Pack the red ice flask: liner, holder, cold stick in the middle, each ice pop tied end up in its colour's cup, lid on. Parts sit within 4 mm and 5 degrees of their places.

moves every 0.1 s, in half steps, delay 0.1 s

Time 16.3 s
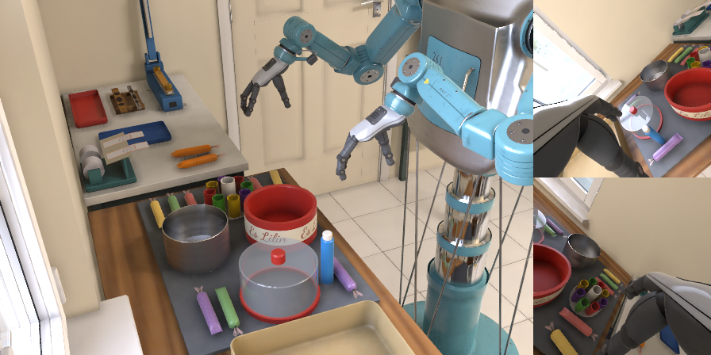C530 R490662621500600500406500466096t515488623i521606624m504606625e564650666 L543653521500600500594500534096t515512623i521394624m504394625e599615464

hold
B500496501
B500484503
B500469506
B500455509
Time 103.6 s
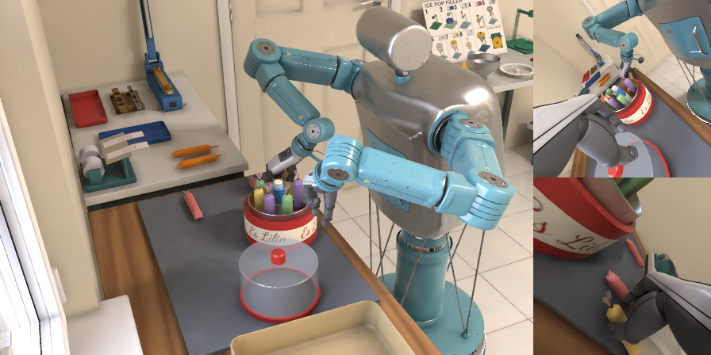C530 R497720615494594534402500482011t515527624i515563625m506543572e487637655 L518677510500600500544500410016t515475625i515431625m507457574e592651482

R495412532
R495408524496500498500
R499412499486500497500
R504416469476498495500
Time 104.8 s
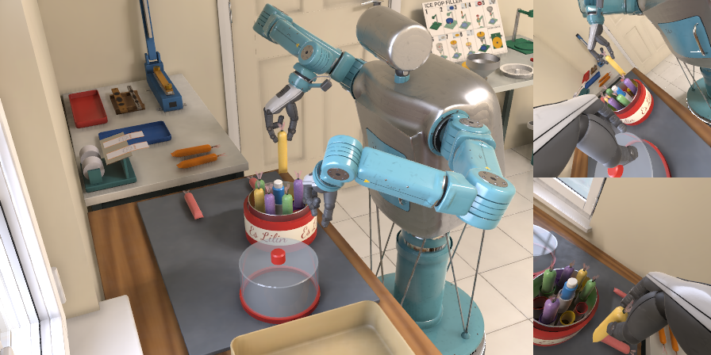C530 R499669592503599485403499478011t515527624i515563625m506543569e496618673 L518677510500600500544500410016t515475625i515431625m507457574e592651482

R507488444476498495500
R504504461483498497500
R502506473489500497500
R502504484493500498500
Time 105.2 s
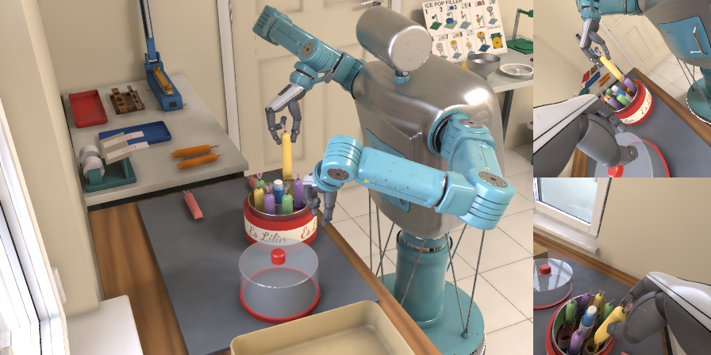C530 R501665579507594467403499476011t515527624i515563625m506543569e495619669 L518677510500600500544500410016t515475625i515431625m507457574e592651482

hold
hold
hold
R500500500504500502500
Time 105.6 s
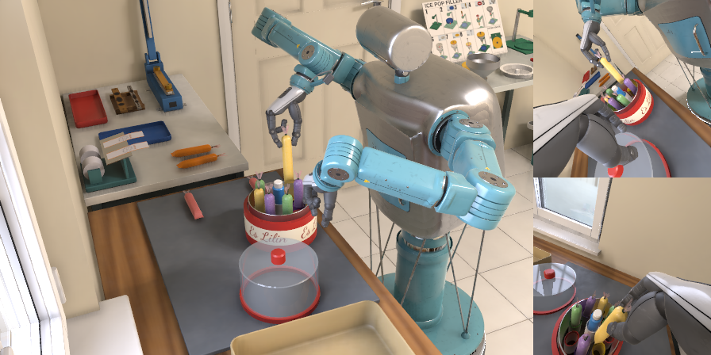C530 R502665576507593465403499476011t515527624i515563625m506543569e495619668 L518677510500600500544500410016t515475625i515431625m507457574e592651482

R500498497510500502500
R500496494517500503500
R500502494522500506500
R500526497518500505500
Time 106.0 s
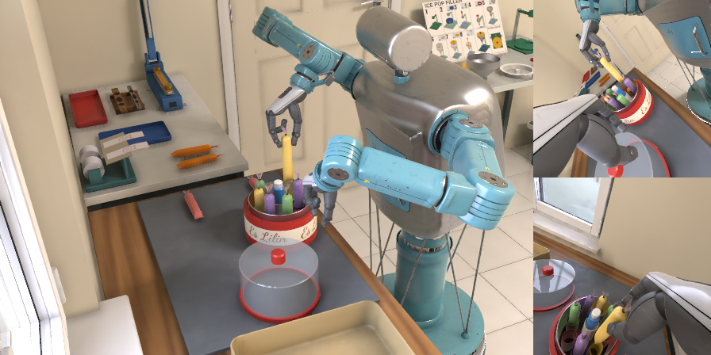C530 R501665576506595471403499476011t515527624i515563625m506543569e496618665 L518677510500600500544500410016t515475625i515431625m507457574e592651482

R501550499511500503500
R500552500
R500540500
R500522500
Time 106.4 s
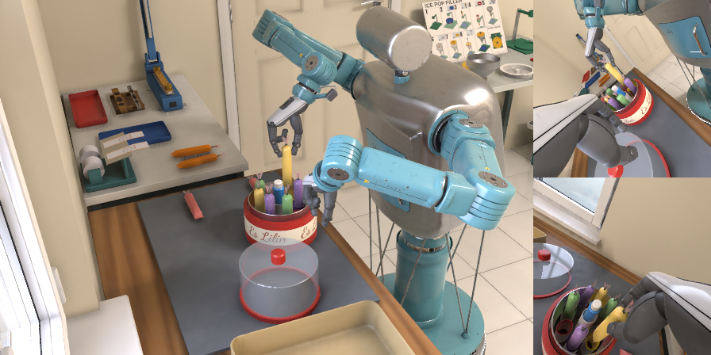C530 R501673576503598480403499476011t515527624i515563625m506543569e495619659 L518677510500600500544500410016t515475625i515431625m507457574e592651482

hold
hold
hold
R501514501e500500500
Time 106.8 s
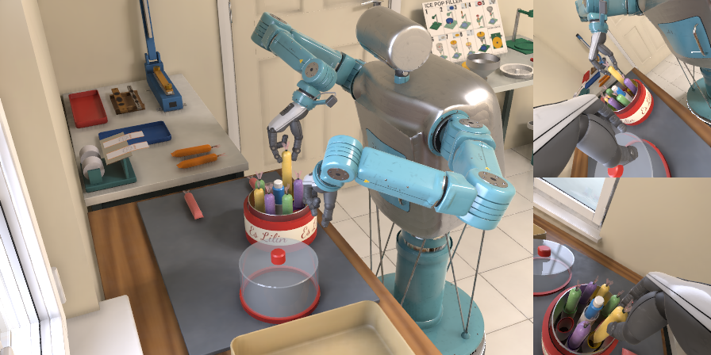C530 R501676576503598480403498476011t515527624i515563625m506543569e495620659 L518677510500600500544500410016t515475625i515431625m507457574e592651482

R500532503e496508496
R500550500e492516488
R500562494
R502556493
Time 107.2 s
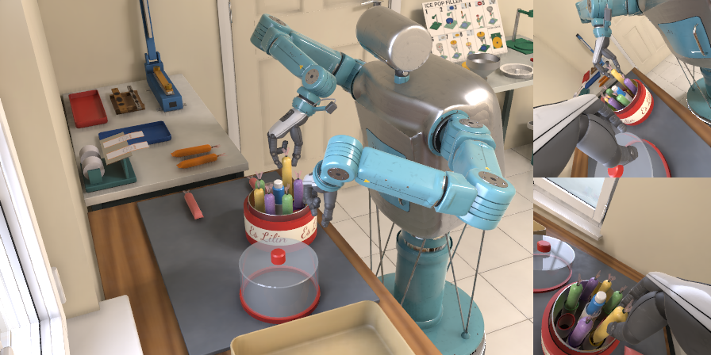C530 R501682576503598480403498476011t515527624i515563625m506543569e494622658 L518677510500600500544500410016t515475625i515431625m507457574e592651482

R500542497
R500528500
R500518500
hold
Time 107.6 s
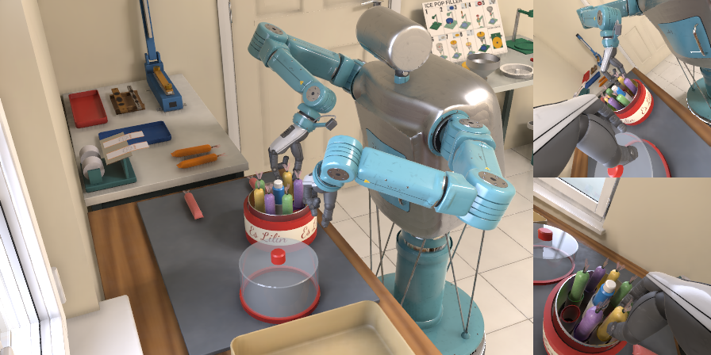C530 R501692576503598480403498476011t515527624i515563625m506543569e492627654 L518677510500600500544500410016t515475625i515431625m507457574e592651482

hold
hold
Rt500503499i500498500m500500499
R500498500t500501500i500499500
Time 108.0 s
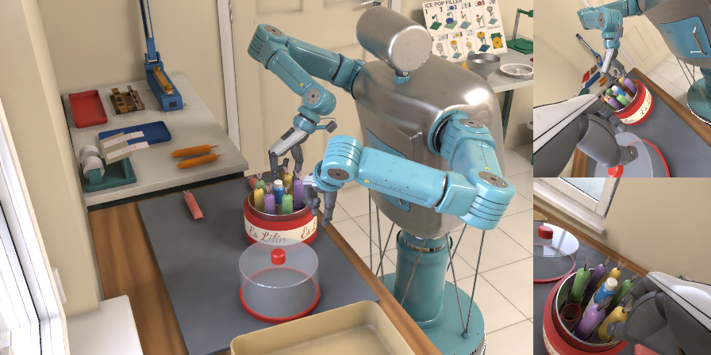C530 R501693575503598480403498476011t515527624i515563625m506544569e491627654 L518677510500600500544500410016t515475625i515431625m507457574e592651482

Rt500499500i500501500m500500501
R500494500t500498500m500500501
R500480503t500498500i500502500
R498462504t500497500i500503500
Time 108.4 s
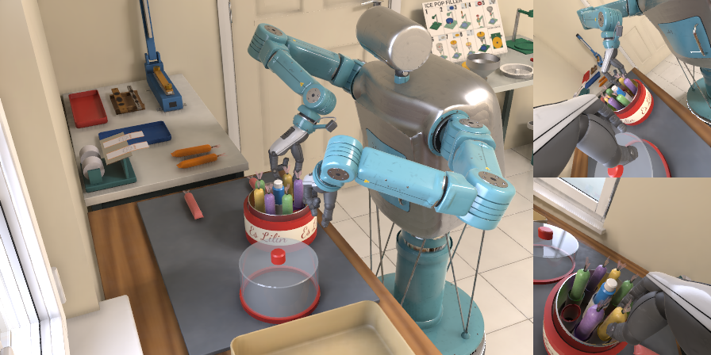C530 R501692575503598480403498476013t515526625i515564625m506544570e491627654 L518677510500600500544500410016t515475625i515431625m507457574e592651482

R497442508e512468527
R492436518500498500500t500499500i500503500m500500502
R480472543501496499500t501501500i500503500
R468522566503496500500m500500502
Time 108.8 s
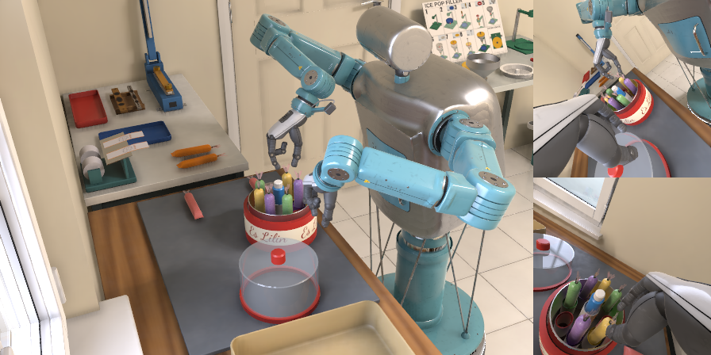C530 R500680578503598480403498475017t515523624i515567626m506544571e494622659 L518677510500600500544500410016t515475625i515431625m507457574e592651482

R461552578503494500500t500501500m500500502
R458560581501494499500m500500502e487546597
R459562582501494499500m500500502e497546596
R459562582503494500500
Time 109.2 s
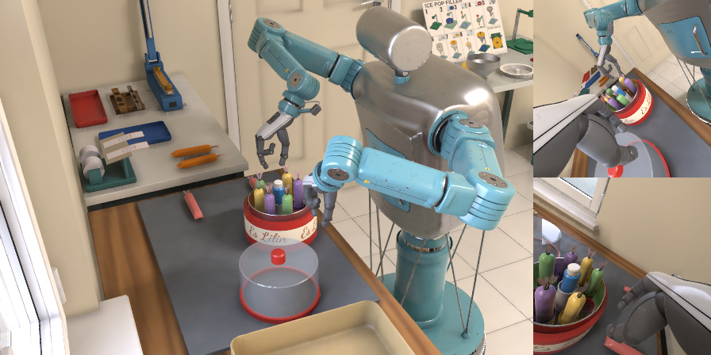C530 R492691595505598481404499471017t515524624i515569626m506543573e490629677 L518677510500600500544500410016t515475625i515431625m507457574e592651482

R459560582503494500500
R459562582503494500500
R458560581503494500500
R462556577
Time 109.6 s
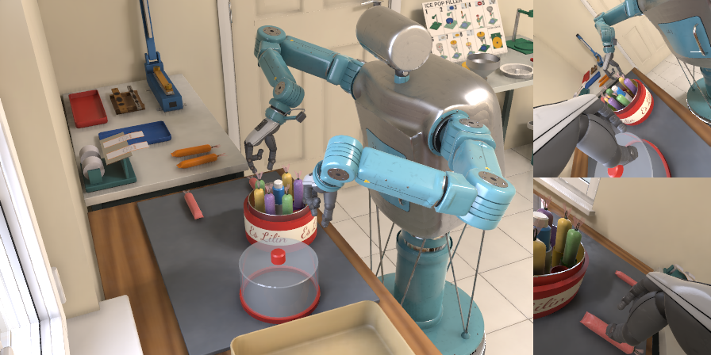C530 R483704612506598483406500467017t515524624i515569626m506543574e493641698 L518677510500600500544500410016t515475625i515431625m507457574e592651482

R471544560500496500500e535536563
R480530540e527518543
R488514519e514508520
hold
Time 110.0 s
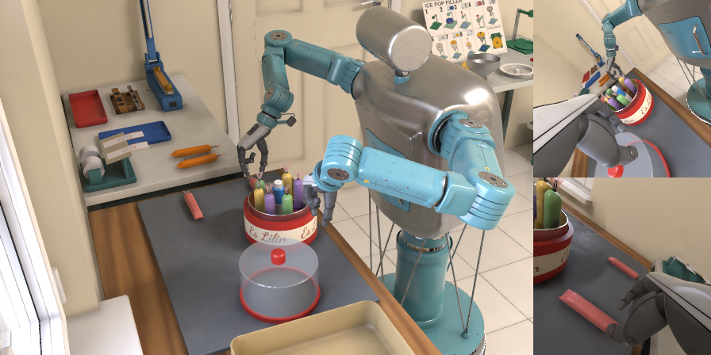C530 R478712623506598483407500464017t515524624i515569626m506543574e500649712 L518677510500600500544500410016t515475625i515431625m507457574e592651482

hold
hold
hold
R500500500
R500502500t500499500i500501500
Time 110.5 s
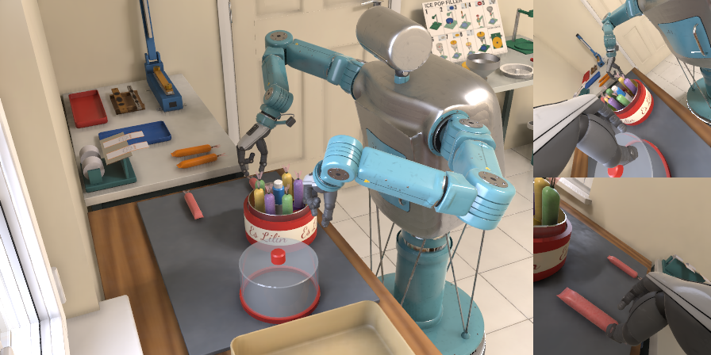C530 R478712624506598483407500465017t515524624i515569626m506543574e500649713 L518677510500600500544500410016t515475625i515431625m507457574e592651482

R500512500
R500522500
R500536500503498500500
R500544500
